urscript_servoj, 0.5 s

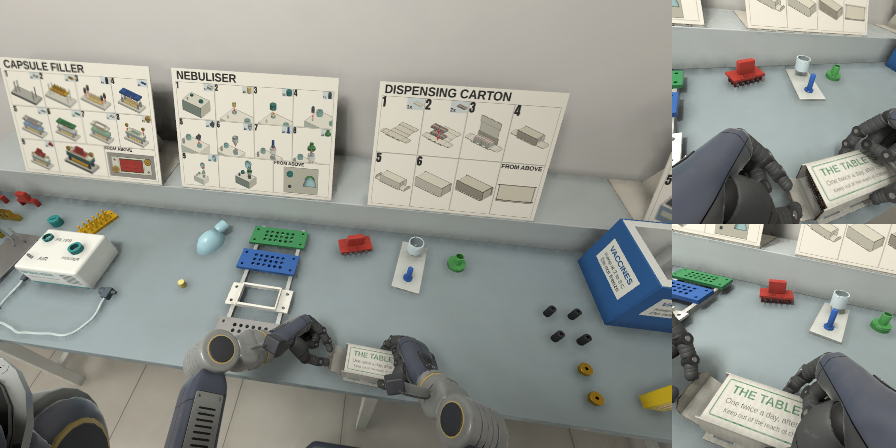R joints 21 -35 -22 114 17 -44 -1, 325 -59 836, 4 47 -88, 100 -9 0, 34, tips 12 13 124, 15 80 126, 6 45 62, -11 43 56, -22 41 51. L joints 18 -22 -9 107 46 -66 -13, 329 59 849, -16 -68 -72, -99 13 10, 5, tips 15 -31 124, 16 -58 124, 6 -44 74, -10 -40 66, -21 -39 60. Torso joints 654. Base. Camera 107 11 1512, 65 8 -76, 13 -99 0
servoj([0.3671, -0.6037, -0.3797, 1.9844, 0.2895, -0.7612, -0.0146]) # right
rq_move(164) # right
set_thumb([0.012, 0.013, 0.124]) # right
set_index([0.015, 0.080, 0.126]) # right
set_middle([0.006, 0.045, 0.062]) # right
set_ring([-0.011, 0.043, 0.056]) # right
set_little([-0.022, 0.041, 0.051]) # right
servoj([0.3178, -0.3829, -0.1540, 1.8654, 0.7990, -1.1535, -0.2288]) # left
rq_move(242) # left
set_thumb([0.015, -0.031, 0.124]) # left
set_index([0.016, -0.058, 0.124]) # left
set_middle([0.006, -0.044, 0.074]) # left
set_ring([-0.010, -0.040, 0.066]) # left
set_little([-0.021, -0.039, 0.060]) # left
set_torso([0.654])
set_base([0.000, 0.000, 0.0000])

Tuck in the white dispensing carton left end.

servoj([0.3625, -0.6016, -0.3835, 1.9763, 0.2916, -0.7558, -0.0198]) # right
rq_move(203) # right
set_thumb([0.014, 0.036, 0.120]) # right
set_index([0.017, 0.057, 0.122]) # right
set_middle([0.006, 0.045, 0.063]) # right
set_ring([-0.011, 0.043, 0.055]) # right
servoj([0.2693, -0.4255, -0.2212, 1.9179, 0.6626, -1.0464, -0.2431]) # left
rq_move(234) # left
set_thumb([0.015, -0.032, 0.124]) # left
set_index([0.015, -0.064, 0.125]) # left
set_base([0.000, 0.000, -0.0003])
